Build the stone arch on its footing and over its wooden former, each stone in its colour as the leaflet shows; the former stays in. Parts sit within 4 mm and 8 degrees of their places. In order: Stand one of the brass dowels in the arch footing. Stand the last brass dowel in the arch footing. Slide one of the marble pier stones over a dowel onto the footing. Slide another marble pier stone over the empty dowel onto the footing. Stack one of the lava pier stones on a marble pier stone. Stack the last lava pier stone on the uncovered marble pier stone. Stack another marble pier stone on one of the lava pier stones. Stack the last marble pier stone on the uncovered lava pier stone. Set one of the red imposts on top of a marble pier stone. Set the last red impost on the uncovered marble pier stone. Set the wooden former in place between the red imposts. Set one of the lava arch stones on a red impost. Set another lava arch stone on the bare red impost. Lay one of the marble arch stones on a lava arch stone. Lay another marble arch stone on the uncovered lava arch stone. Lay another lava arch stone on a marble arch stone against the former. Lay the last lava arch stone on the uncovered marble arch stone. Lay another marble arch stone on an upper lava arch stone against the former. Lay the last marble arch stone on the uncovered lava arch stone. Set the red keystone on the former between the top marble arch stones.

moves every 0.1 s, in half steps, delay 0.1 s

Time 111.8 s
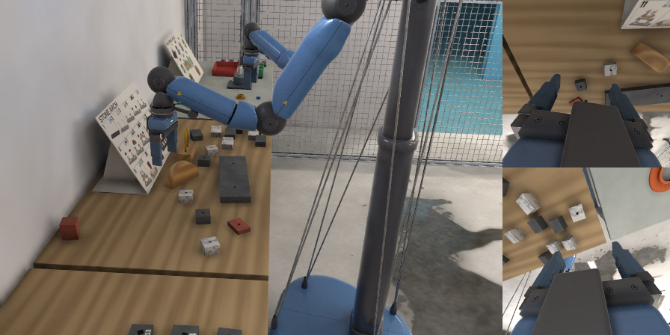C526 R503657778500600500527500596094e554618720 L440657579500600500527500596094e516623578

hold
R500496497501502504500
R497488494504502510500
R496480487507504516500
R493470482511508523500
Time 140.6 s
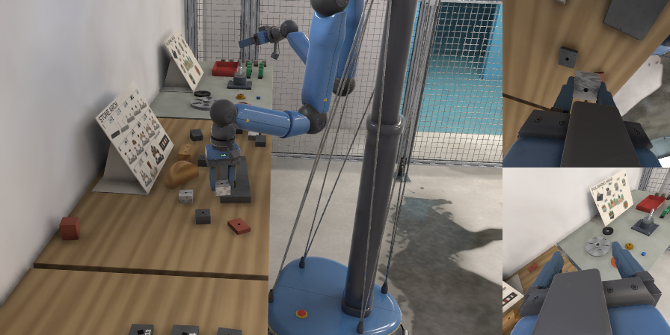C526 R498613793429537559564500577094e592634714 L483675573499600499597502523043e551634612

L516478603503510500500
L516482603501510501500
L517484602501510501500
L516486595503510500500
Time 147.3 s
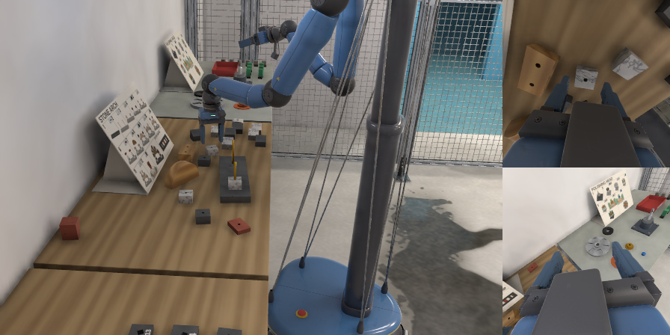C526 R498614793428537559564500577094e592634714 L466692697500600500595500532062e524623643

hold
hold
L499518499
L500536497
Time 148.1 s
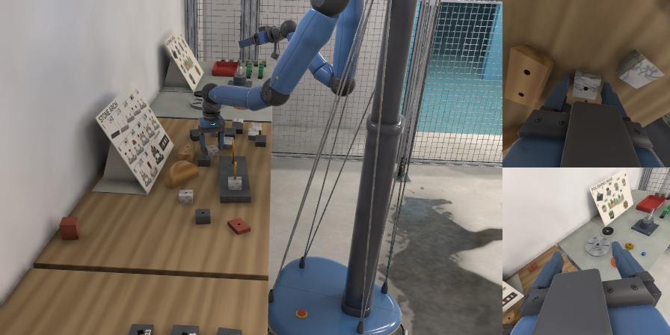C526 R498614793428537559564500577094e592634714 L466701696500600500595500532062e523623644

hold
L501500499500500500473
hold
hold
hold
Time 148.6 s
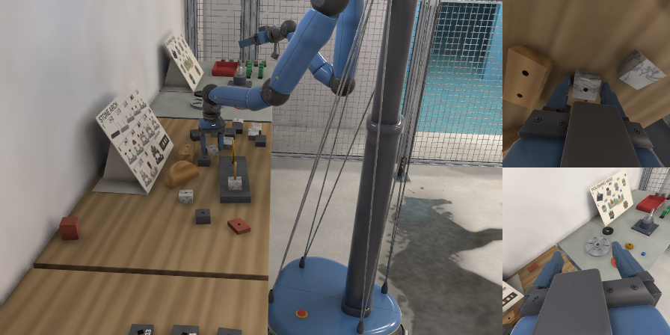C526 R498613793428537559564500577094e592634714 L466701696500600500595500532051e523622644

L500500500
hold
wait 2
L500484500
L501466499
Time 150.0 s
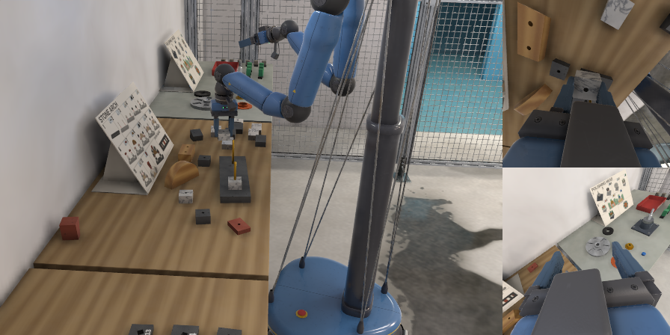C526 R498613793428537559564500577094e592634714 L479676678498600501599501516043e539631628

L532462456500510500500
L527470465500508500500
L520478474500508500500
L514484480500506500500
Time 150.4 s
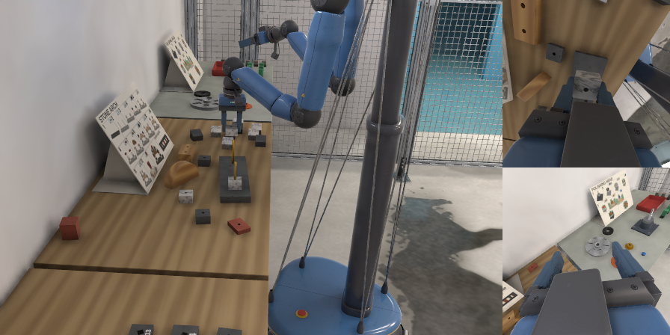C526 R498613793428537559564500577094e592634714 L486668669498600502600502509043e547633621

hold
L503496497
L500498500
hold
hold
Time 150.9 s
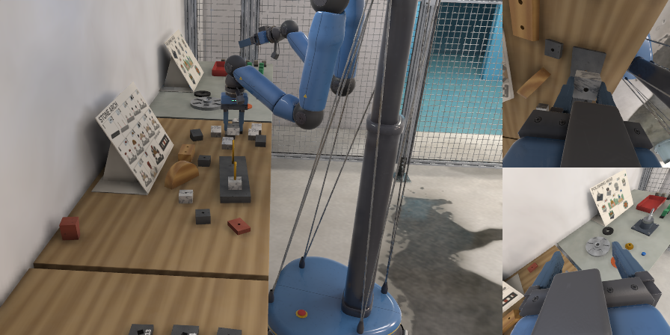C526 R498614793428537559564500577094e592634714 L487667667498600502600502507043e548633620

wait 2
L501502493
L501506484
L503506480499500499500
L503506480
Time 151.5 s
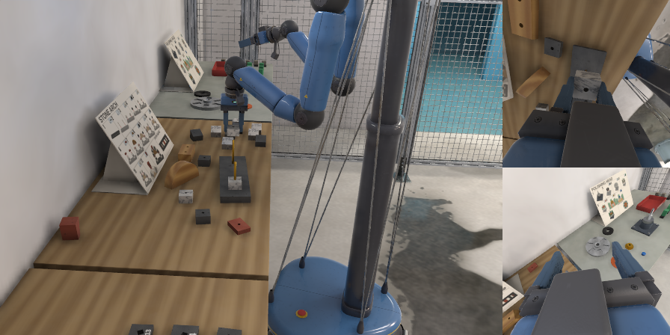C526 R498614793428537559564500577094e592634714 L487668666498600502600501507043e549634619

L501506482499500499500
L501508482497500497500
L501510490
L500512497
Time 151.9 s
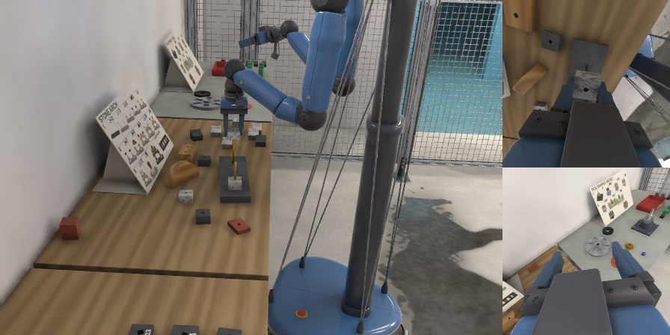C526 R498613793428537559564500577094e592634714 L488669661500600500600500507043e551634618

L500514500
L501514499
hold
L500500500
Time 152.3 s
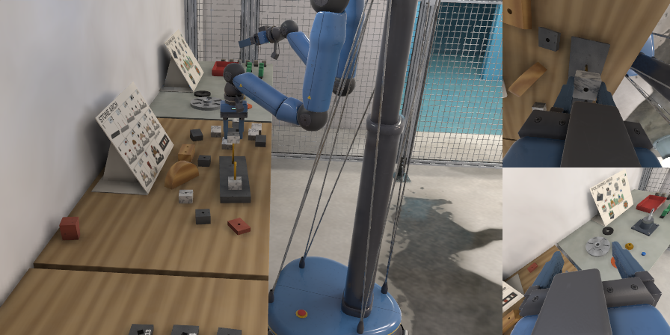C526 R498614793428537559564500577094e592634714 L488673661500600500600500507043e551634617

hold
hold
L500516500
L500536500
L501552499
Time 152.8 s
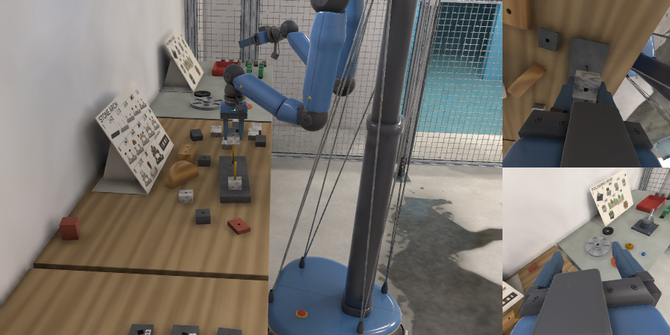C526 R498614793428537559564500577094e592634714 L488674661500600500600500507043e552634617

L501560499
L500564500
L500560500
L500544500
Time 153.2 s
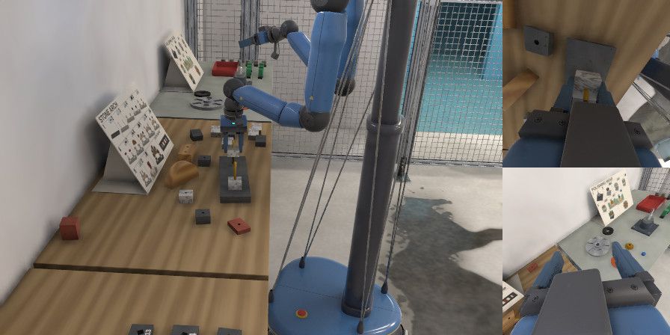C526 R498613793428537559564500577094e592634714 L488688661501600500600499507043e553634616

L500528500501500501519
L500514500
hold
hold
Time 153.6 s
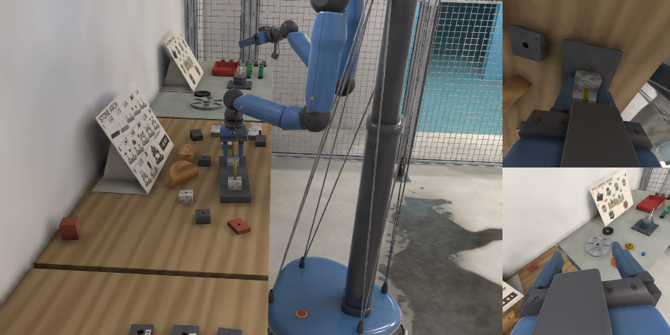C526 R498613793428537559564500577094e592634714 L488695661500600500600500507043e554634616

hold
hold
hold
hold
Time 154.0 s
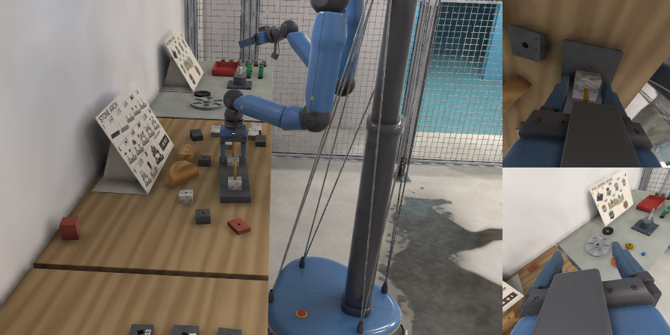C526 R498614793428537559564500577094e592634714 L488695661500600500600500507062e554634616

L501482499
L496466493
L479464468
L462468442
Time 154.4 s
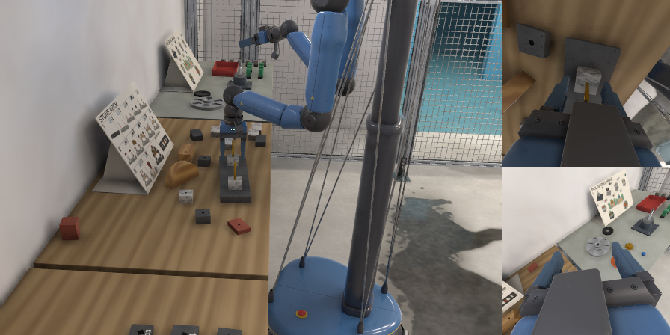C526 R498613793428537559564500577094e592634714 L487690659500600500600500507062e554634615

L450478422499498499500
L447490411
L452496404499498501500
L457500401499498501500
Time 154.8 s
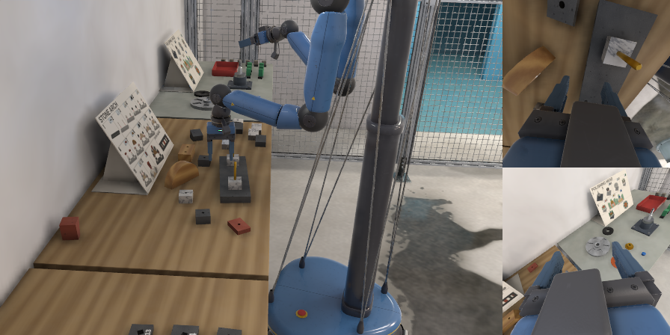C526 R498614793428537559564500577094e592634714 L476686642501600500600499508062e552634616

L463502398499498501500
L470502397497496500500
L477504395
L481506394499498501500
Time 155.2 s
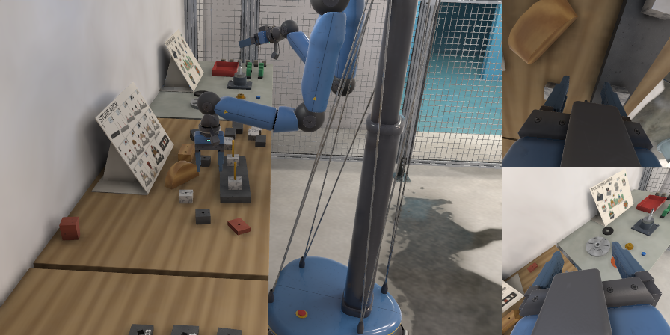C526 R498613793428537559564500577094e592634714 L469686619500600500599500510062e548634615

L485508393499498501500
L491508393
L497510393499498499500
L501512394
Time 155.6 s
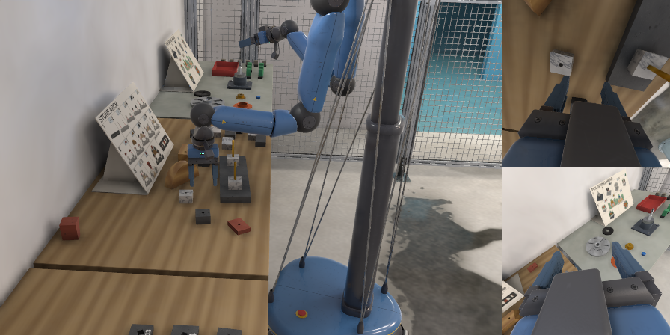C526 R498614793428537559564500577094e592634714 L466688596500600500599500511062e545633612

L504512400497498500500
L507512408
L508510429499498501500
L505506455
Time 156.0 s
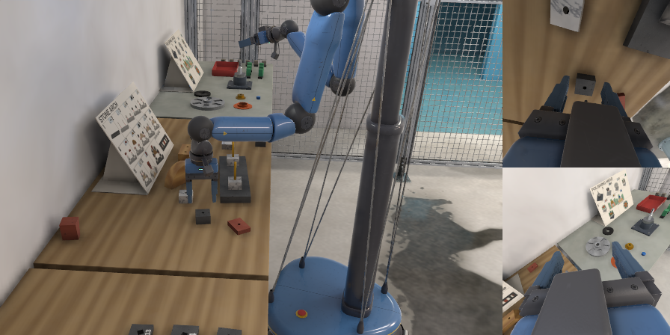C526 R498613793428537559564500577094e592634714 L467691575500600500599500513062e540632608

L503502477
hold
hold
hold
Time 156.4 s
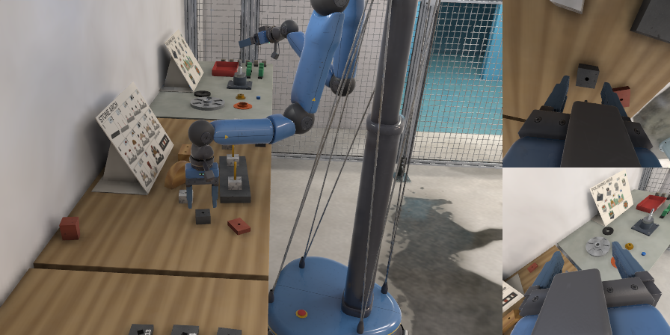C526 R498613793428537559564500577094e592634714 L468691570500600500599500513062e539632606

hold
hold
L501512501
L501524501
L501536501500498500500
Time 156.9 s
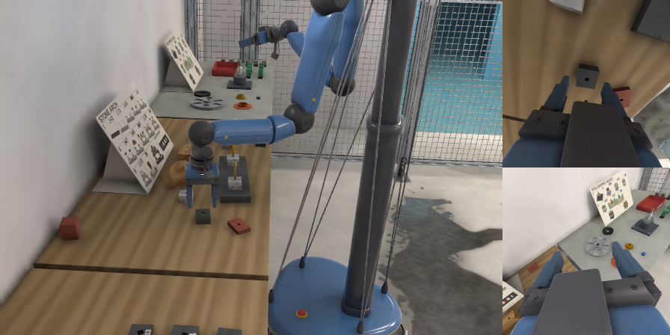C526 R498613793428537559564500577094e592634714 L468692571500600500599500513062e539632606

L503542500
L503538500
L500528500
L500514500
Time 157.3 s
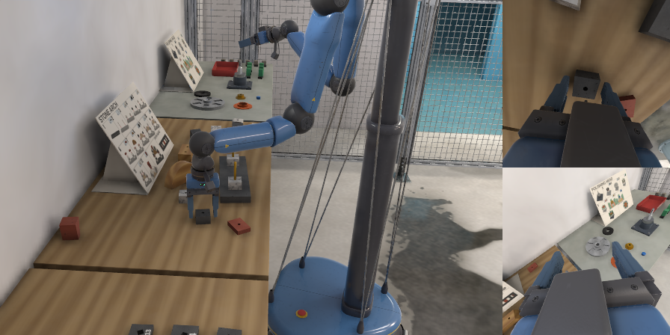C526 R498614793428537559564500577094e592634714 L468701571500600500599500514062e539632606

hold
hold
L500500500500500500473
hold
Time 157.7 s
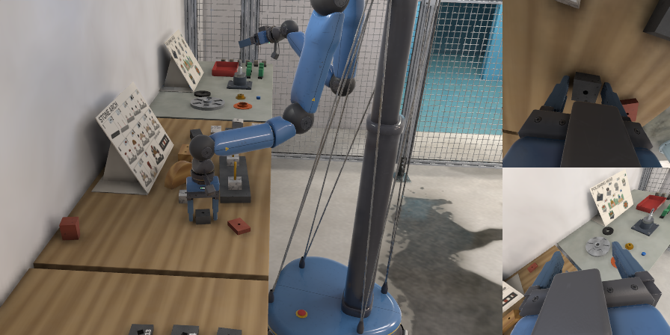C526 R498613793428537559564500577094e592634714 L468703571500600500599500514062e539632606

hold
hold
hold
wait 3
L500482500
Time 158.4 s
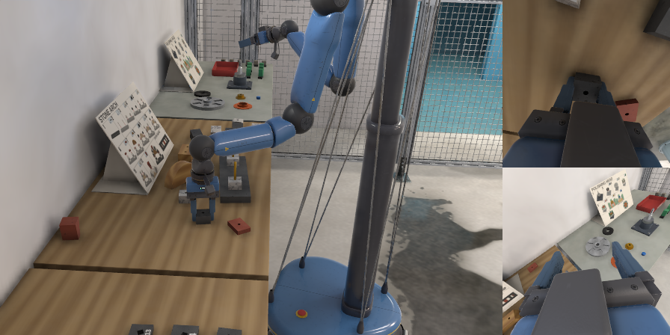C526 R498614793428537559564500577094e592634714 L468703571500600500599500514043e539632606

L501460501
L506434514
L511416528
L521412547501502499500
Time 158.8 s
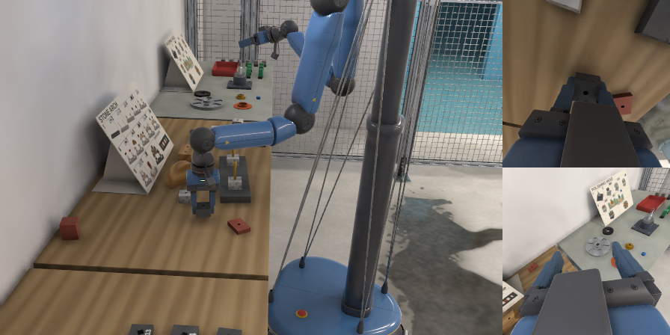C526 R498613793428537559564500577094e592634714 L468695572500600500599500514043e541632607

L531420565
L534432579501504499500
L537442588
L541456595500504500500
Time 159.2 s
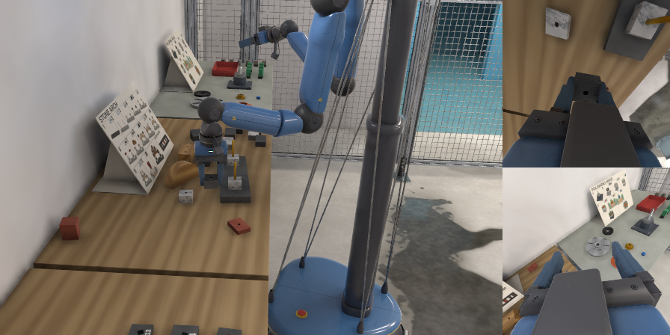C526 R498613793428537559564500577094e592634714 L474677585500600500599500512043e548634612

L544468597500504500500
L543478593501504499500
L540486588503504500500
L533494575
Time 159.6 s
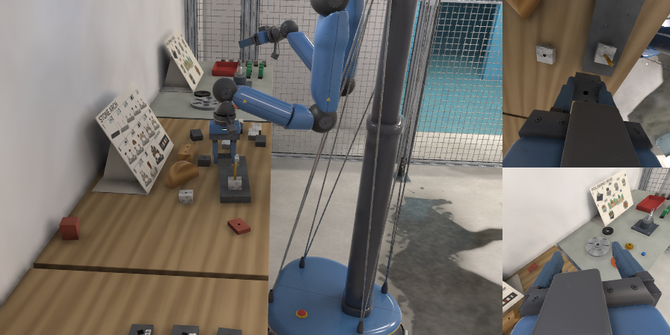C526 R498614793428537559564500577094e592634714 L483669606500600499600500509043e559634615

L527498561501502499500
L520500545
L513500532501502499500
L506500517
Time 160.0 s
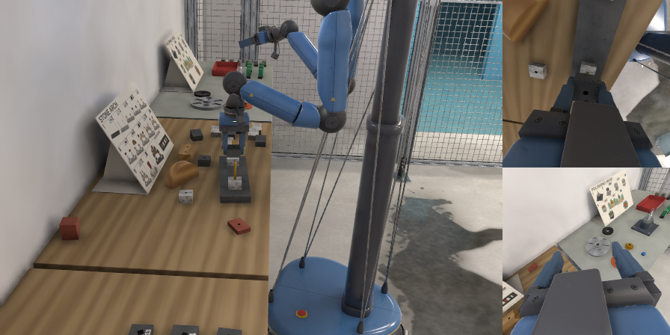C526 R498613793428537559564500577094e592634714 L489669619500600499600500508043e566633613

hold
hold
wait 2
L501498501
hold
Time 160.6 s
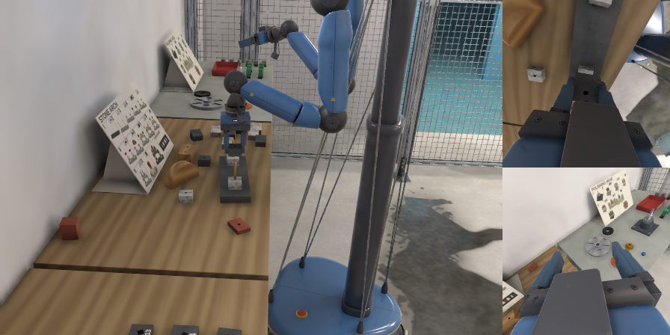C526 R498613793428537559564500577094e592634714 L490669621500600500600500507043e566633613

hold
hold
L501502490
L503504483
L503506480
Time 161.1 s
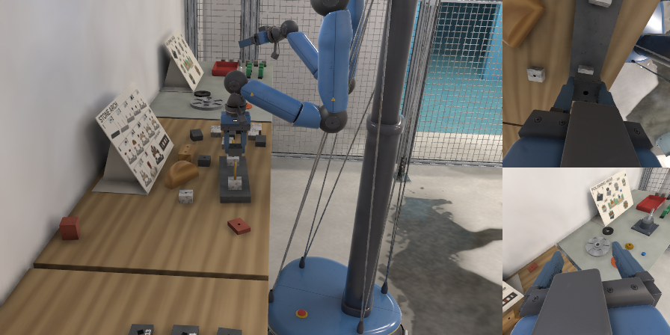C526 R498614793428537559564500577094e592634714 L490669621501600500600499507043e566633613

L503506480
L501506479499502501500
L501506482
L501508490
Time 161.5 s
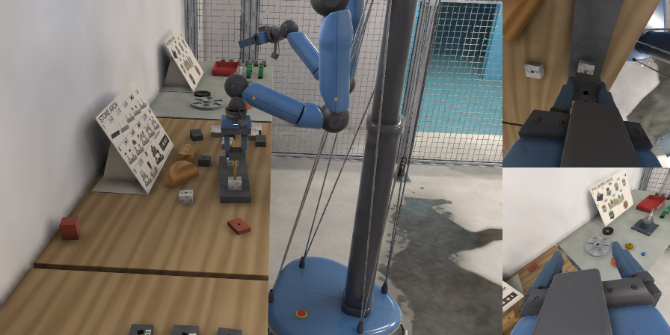C526 R498613793428537559564500577094e592634714 L491671616500600500600500507043e568633614

L500512497
L500514500
L500514500
L500508500
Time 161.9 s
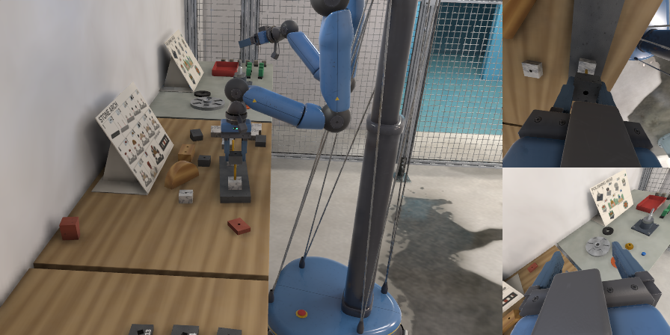C526 R498614793428537559564500577094e592634714 L491673615500600499600500506043e569633614

hold
hold
L501516499
L501536499
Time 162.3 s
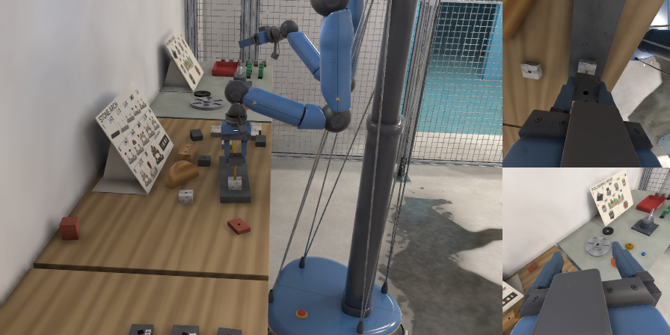C526 R498613793428537559564500577094e592634714 L491674615500600499600500506043e569633614

L500552500501500501500
L500556500
L501546501
L501530501500500500519
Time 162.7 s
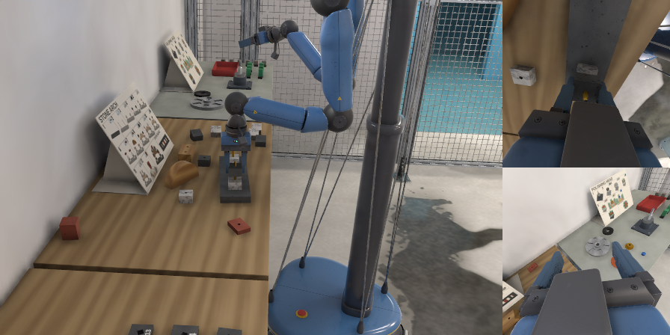C526 R498614793428537559564500577094e592634714 L491685615500600500600500506043e571633614

L500514500
hold
L500500500
hold
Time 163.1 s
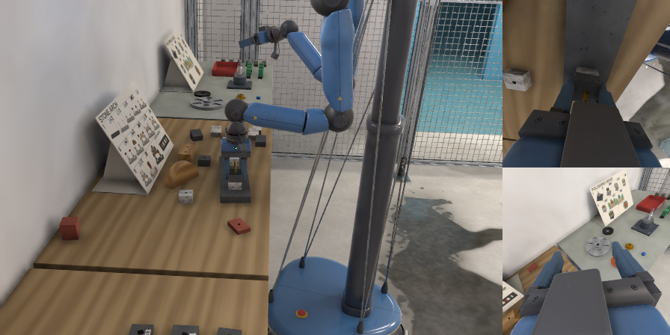C526 R498613793428537559564500577094e592634714 L491689615500600500600500506043e571633614

hold
hold
hold
L500484500
L499466504
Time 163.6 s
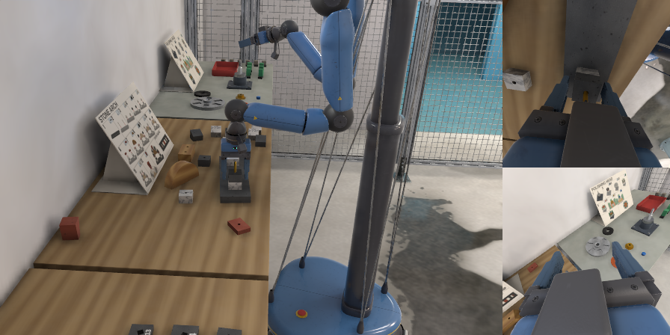C526 R498614793428537559564500577094e592634714 L491689615500600500600500506062e571633614

L489452523
L476452544500502500500
L463472565500504500500
L455500582500506500500
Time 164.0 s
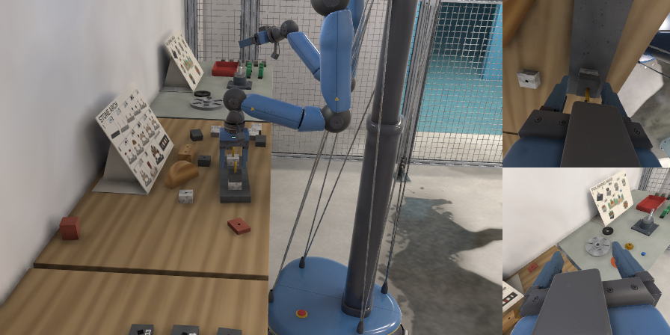C526 R498613793428537559564500577094e592634714 L488680620499600500600501506062e567633613

L452516588501506499500
L452522588501504499500
L452524588500504500500
L452526588501506501500
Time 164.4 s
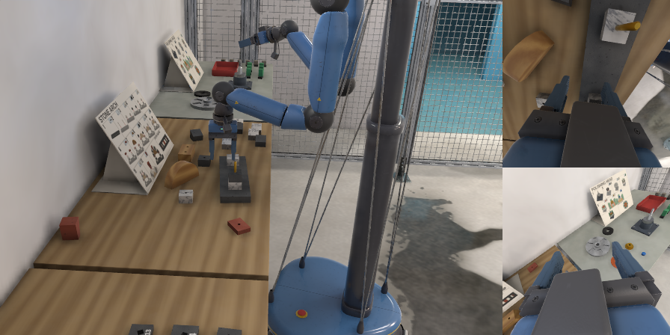C526 R498614793428537559564500577094e592634714 L478682639500600499600500502062e554634615

L452526588503506500500
L452524588
L455522582501504501500
L459520572501506501500
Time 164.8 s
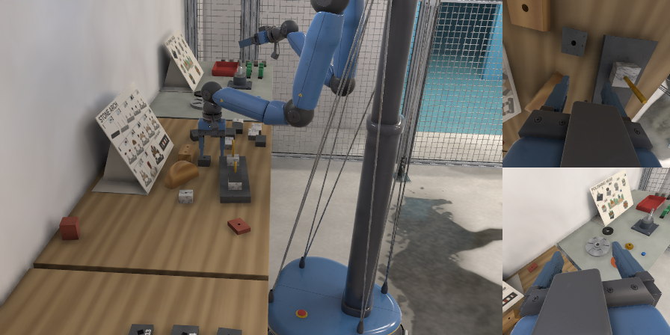C526 R498613793428537559564500577094e592634714 L468688658500600500600500498062e539632623

L468516555
L480510537
L492504517
hold
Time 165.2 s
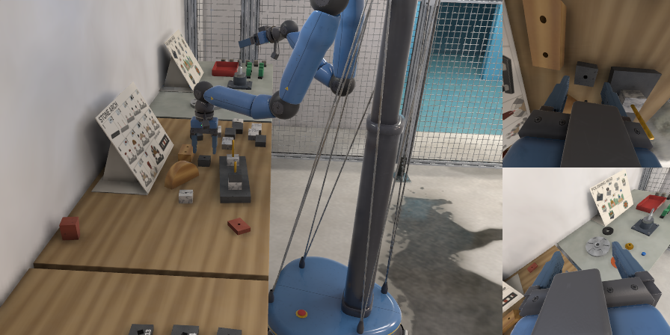C526 R498614793428537559564500577094e592634714 L461692671500600500600500496062e529629630

L500500500500500500500
hold
hold
hold
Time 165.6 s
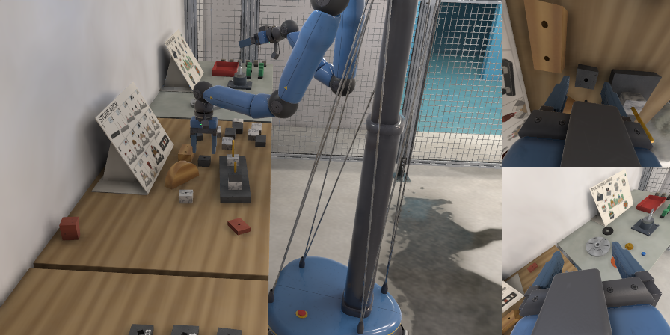C526 R498613793428537559564500577094e592634714 L460692672500600500600500496062e529628630

L500510500
L501522499
L501534499
L501542499
